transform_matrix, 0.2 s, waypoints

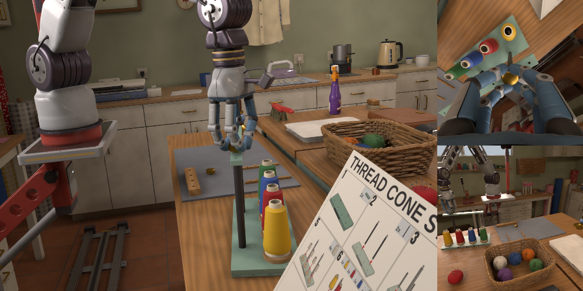R 613 -385 245, 0 -1 -100, -68 -74 0, 0, tips 19 -11 146, 18 5 145, -18 9 146, -18 -1 144. Base. Camera 500 -1141 458, 10 96 -27, 99 -13 -8
matrix: 0.738 -0.675 0.005 0.613 -0.675 -0.738 -0.007 -0.385 0.008 0.002 -1.000 0.245; gripper: 0.000; thumb: 0.019 -0.011 0.146; index: 0.018 0.005 0.145; middle: -0.018 0.009 0.146; ring: -0.018 -0.001 0.144
base: 0.000 0.000 0.000

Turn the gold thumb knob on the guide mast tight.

matrix: 0.817 -0.576 -0.002 0.615 -0.576 -0.817 -0.003 -0.386 0.001 0.004 -1.000 0.246; gripper: 0.010; thumb: 0.019 -0.017 0.146; index: 0.018 0.012 0.145; middle: -0.018 0.015 0.146; ring: -0.018 -0.008 0.144
